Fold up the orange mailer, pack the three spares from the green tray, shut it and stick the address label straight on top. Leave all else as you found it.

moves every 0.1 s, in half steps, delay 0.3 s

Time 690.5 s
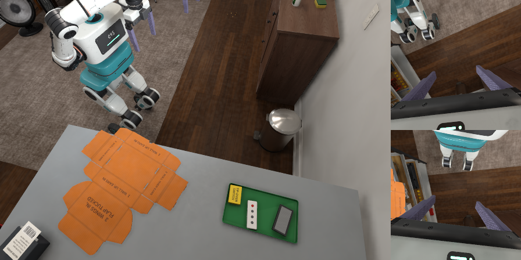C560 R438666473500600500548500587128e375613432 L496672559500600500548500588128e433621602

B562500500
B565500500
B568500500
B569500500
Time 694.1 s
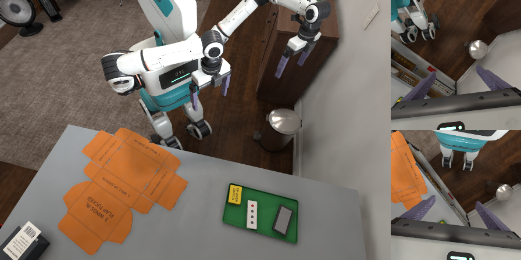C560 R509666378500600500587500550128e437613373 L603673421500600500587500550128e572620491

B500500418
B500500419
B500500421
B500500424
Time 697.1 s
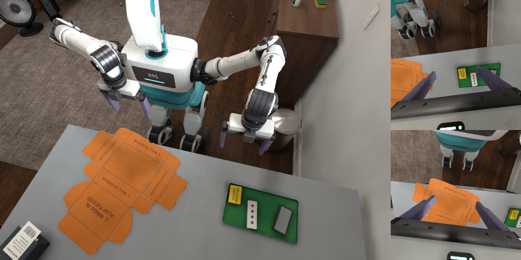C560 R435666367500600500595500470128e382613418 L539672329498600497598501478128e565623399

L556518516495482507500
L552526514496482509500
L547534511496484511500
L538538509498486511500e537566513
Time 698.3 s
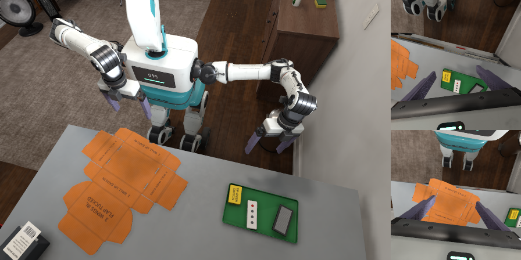C560 R435666367500600500595500470128e382613418 L562690332478596485597523509128e588660409

Re498498498 L418526455496522509500e473546436
L405520453495528507500e468534431
L396512455493534505500e462520430
L390504460492538502500e456508429
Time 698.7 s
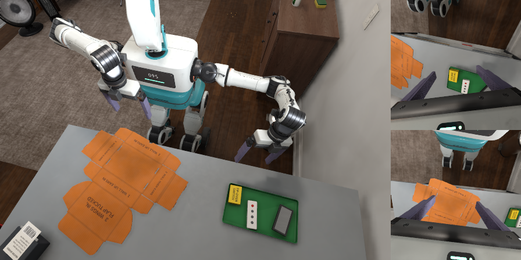C560 R435666367500600500595500470128e382613418 L551698325471594484596529502128e585673398

L390498466492540500500e452494432
L392494470489540496500e449484435
L399488475489540494500e448480441
Re502500500 L407484481488538492500e447472449
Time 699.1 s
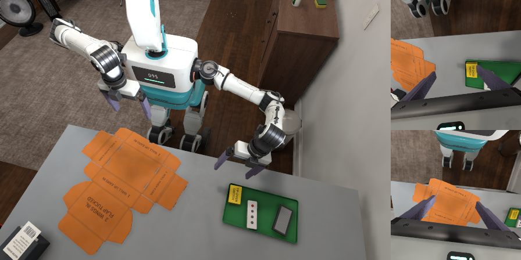C560 R435666367500600500595500470128e382613418 L528701315464593489592532477128e577678382

L415480484488534490500e449466457
L424478488486530489500e452462462
L435476490485526487500e455460470
L446478492488524488500e464460481
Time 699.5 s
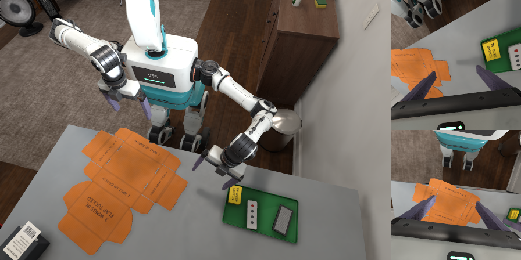C560 R435666367500600500595500470128e382613418 L506699310466594493582525448128e565674369

L456480492489520488500e464464483
L464480495490516490500e469470486
L471482497490514492500e476472490
L479488496493510493500e483476495
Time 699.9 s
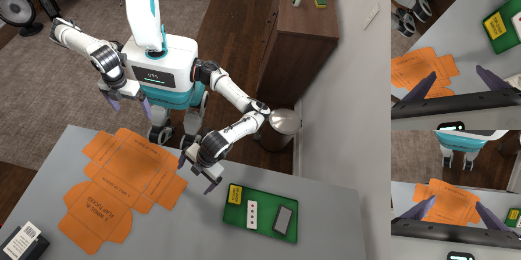C560 R435666367500600500595500470128e382613418 L491694307474596490571512430128e555665362

L485490497495506495500e485484495
L492494500497504496500e491490498
hold
hold
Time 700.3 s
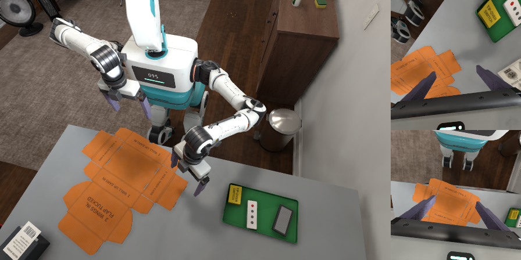C560 R435666367500600500595500470128e382613418 L485691306480597486563502423128e549659360

hold
R510540508496502501492 L458518506500502500500
R519578515491502504484 L415534512500506500496
R522592518491502504500e493500505 L397540514500506500500
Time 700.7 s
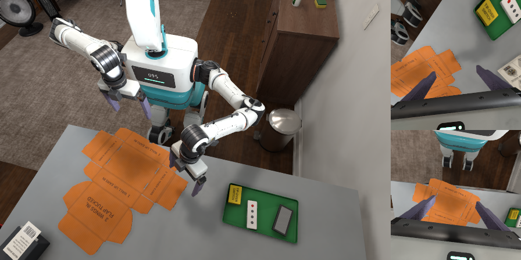C560 R435666367500600500595500470128e382613418 L484690306481597485562500421128e548658359

R524590518490502502476e501498504 L401540515500506500493
R524592520490502502500e508498500 L401540515500506500500
R524592518490504502492 L401540515500506500500
R524590518490504502500 L401540515498506502500
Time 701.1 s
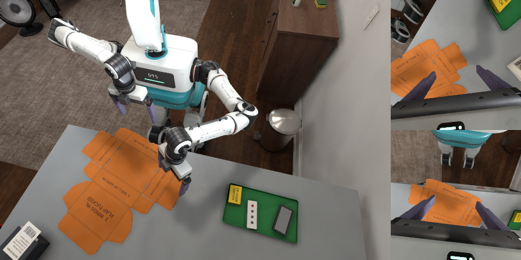C560 R438679369498600495595500469125e380613419 L469696308481597486559500420127e540659355

R524592520491502504492 L401540515498506502496e433506489
R524592520491502504500 L401540515500506502500
R524590518488502502492e556498493 L399538516500506500500
R524590518488502502500e566498495 L401540515500508500500
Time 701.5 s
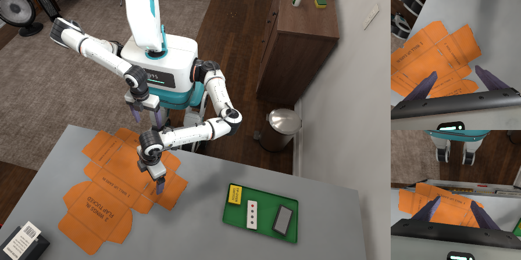C560 R444700373495599487594500467096e384613418 L447705311480597487556500417121e526662351

R520584519490502502500e570502493 L401538515498508502495
R512550512 L401540513498506502500
R505516503 L405544514498506500500
R500500500500500500500 L425560511
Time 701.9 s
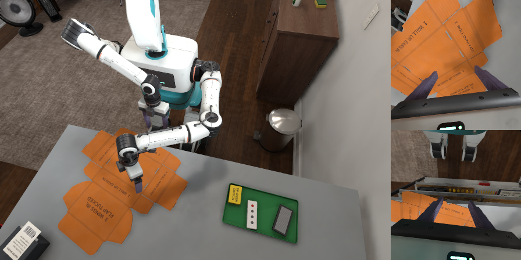C560 R449720378492598480594500465080e396613416 L426713315480597488551500414117e507664350

L450574506
L476560501
L492536502500500502497
L500524500
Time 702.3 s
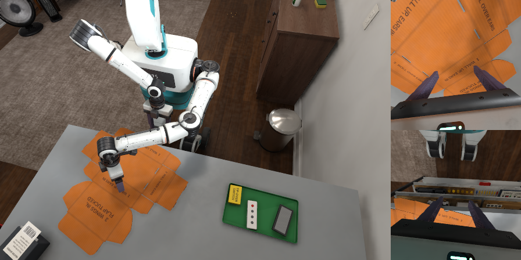C560 R450727379492597477593500464080e402613415 L406724318480597489548500412112e489668353

L506528499
L530530496500496500500e534510487
L558532493502490498500e557508481
L579532489503486495500e568508483
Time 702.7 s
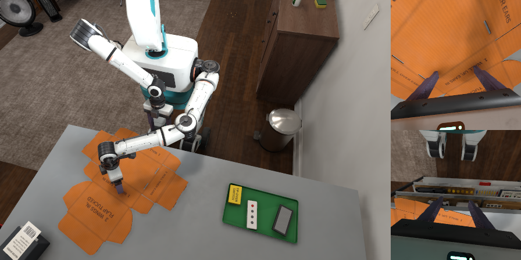C560 R451726379491597477594500465080e402613415 L403732318478597488548500412112e487673354

L585532486503484495500
R499500496 L585532486505484493500
L583532488505482493500
L583532488505484495500
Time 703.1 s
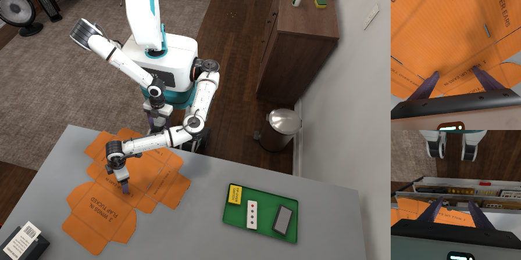C560 R450726380491597477593500464080e402613415 L410732317476596486552500415109e496672351

L586532489505484495500
L586532489505482495500
L584532490505482495500e558504503
L582532490505482495500
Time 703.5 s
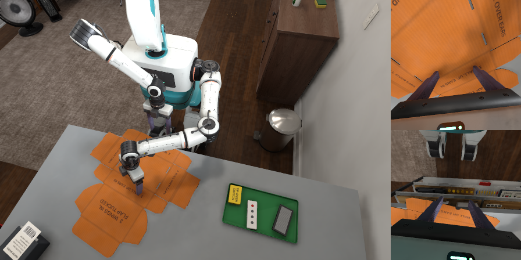C560 R450726379492597477593500465080e402613415 L424732315478596483560500420109e510673349

L584532490505484495500
L584532490507484495500
L582532492507484495500
L558532495505488495503
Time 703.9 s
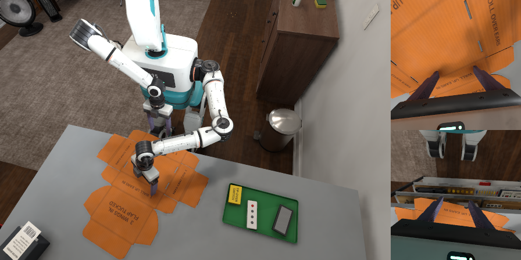C560 R450726379492597477594500465080e402613415 L438732313480596481569500427109e523672350

hold
L518532500
hold
hold
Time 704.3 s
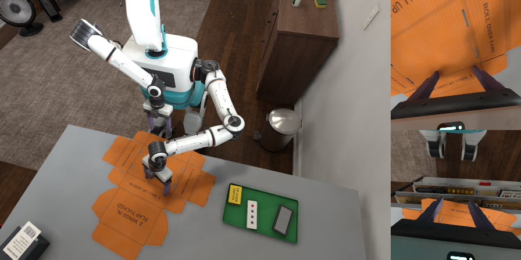C560 R450726379492597477594500465080e402613415 L450732311482596479575500434109e533673352

hold
hold
hold
R501502496
R503502493
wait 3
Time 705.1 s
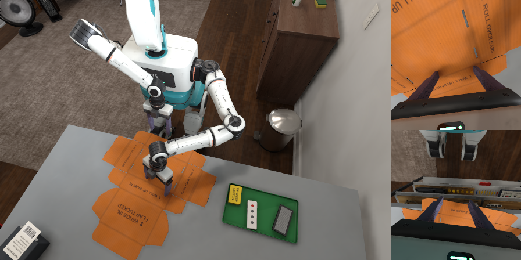C560 R450726379492597477594500465080e402613415 L451732311482596479575500434110e533673352

Re490506492
Re473522475
Re460534463
R500502498e459542457
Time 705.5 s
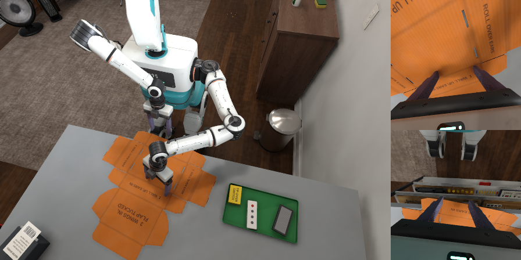C560 R451726379491597477594500465080e402614415 L451732311482596479575500434110e533673352

Re461546457
Re463550458
Re466554462
R504508497e474558462
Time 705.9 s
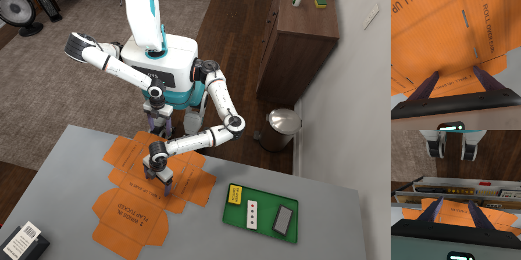C560 R450726379492597477594500465080e395620408 L451732311482596479575500434110e533673352

R512528498e497554466
R518546499498502500500e521538473
R520554498494504503500e539522482
R515548491491504504500e547512489
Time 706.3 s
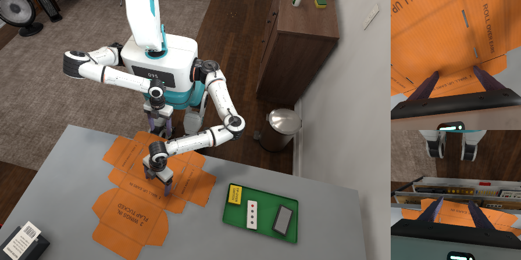C560 R451728379492597477593500464080e388632399 L451732311482596479575500434110e533673352

R501534473485508507500
R488512461481510508500
R488476468
R490448478496502501500
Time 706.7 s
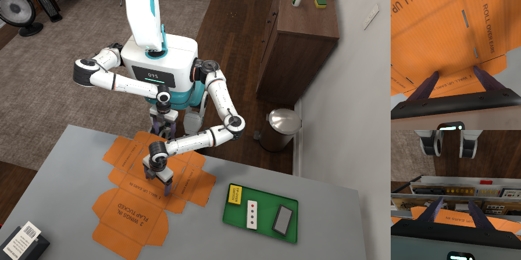C560 R454738378488595472592500462080e395638394 L451732311482596479575500434110e533673352

R486438468
R481442457
R475450444
R472460438
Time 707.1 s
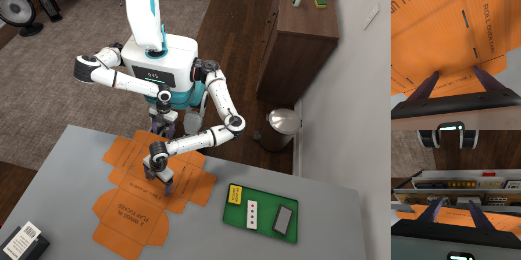C560 R452732373485593466591500458080e397635396 L451732311481596480576501435111e533673352

R471472436
R471486434
R469504433
R469522437
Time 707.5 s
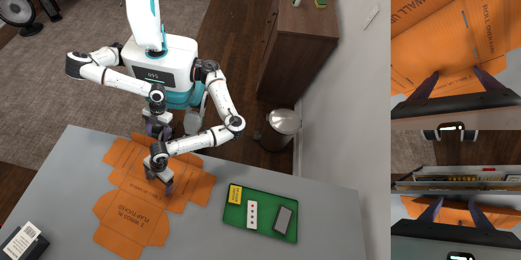C560 R448722363485593466591499459080e389633398 L451732311482596479576500435111e533673352

R473538446e498522488
R479548457 L513520504505500495496
R486548472 L520490496507498495500
R490552482 L528464478509492496479
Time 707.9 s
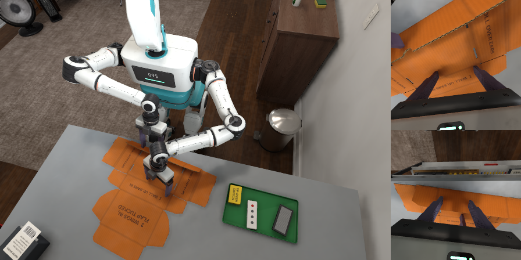C560 R442724350485593466591499459080e385636397 L451732311482596479576500435111e533673352

R496550499 L543462449508484500500e507480503
L558486432509478502479e509488502
L564500422509476502500e502494500
L561500425508476500497
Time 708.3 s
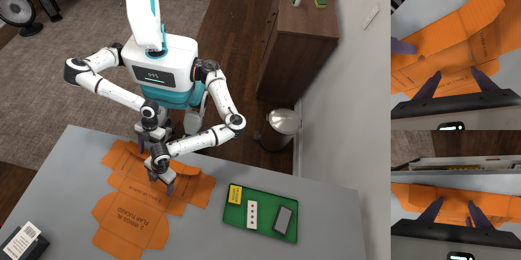C560 R440726346484591462591499458080e386638395 L456726308484597482579502439090e533671352

R496546503512500498500 L558508430508480500500
L548514442504486501500
L526512466
L508506486500498498500
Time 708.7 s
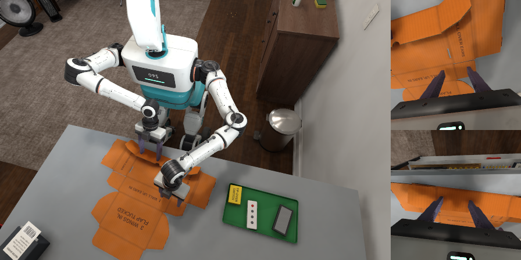C560 R440727345483591461591499458080e386638396 L470725293486598486588506454071e534670352

R497544505
hold
hold
hold
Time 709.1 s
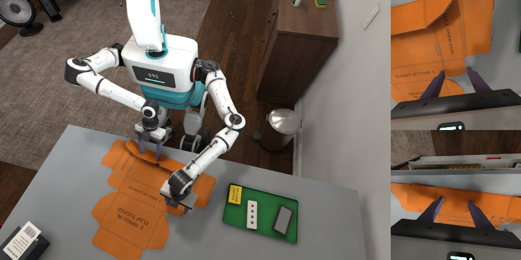C560 R440727345483591461591499458080e386638395 L475727287486598487590507458071e533671352

L499506494
L498508492
hold
hold
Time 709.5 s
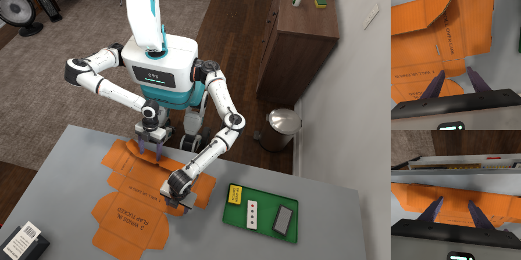C560 R440727345483591461591499458080e386638395 L475727287487598487590507458071e532671352

hold
hold
hold
hold
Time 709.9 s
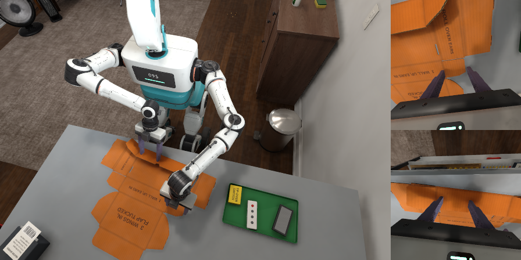C560 R440727345483591462591499458080e386639395 L475727286487598487590507458071e532671351

hold
hold
hold
hold
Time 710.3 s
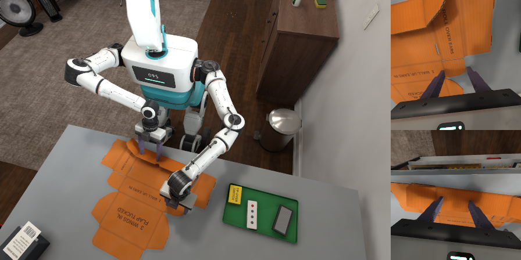C560 R440727345483591462591499458080e386639395 L474727286487598487590507458071e532671351

hold
hold
hold
hold
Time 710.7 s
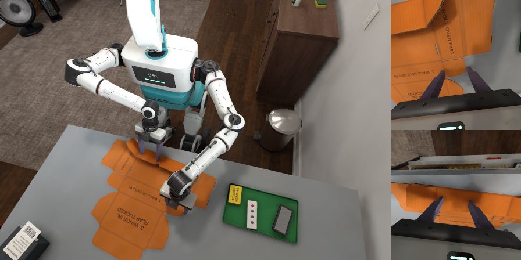C560 R440727345483591462591499458080e386639395 L474727286487598487590507458071e532671351

hold
hold
hold
hold
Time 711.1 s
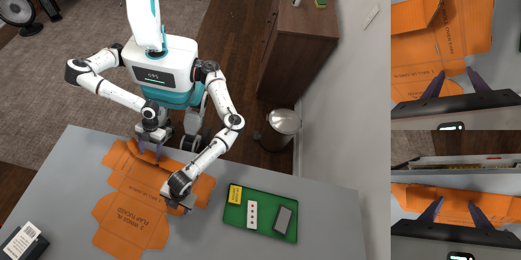C560 R440728345483591462591499458080e386639395 L474727286487598487590507458071e532671351

hold
hold
hold
hold
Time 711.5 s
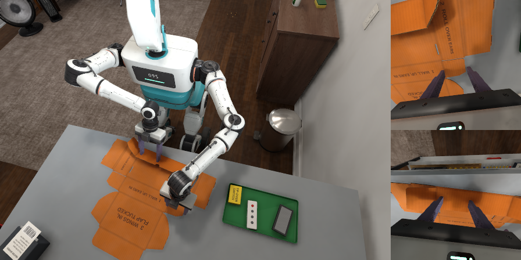C560 R440728345483591462591499458080e386639395 L475727286487598487590507458071e532671351

hold
hold
hold
hold
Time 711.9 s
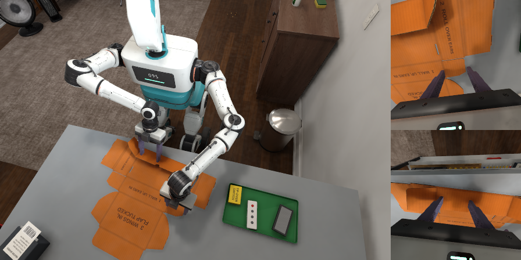C560 R440728345483591462591499458080e386639395 L474727286487598487590507458071e532671351

hold
hold
hold
hold
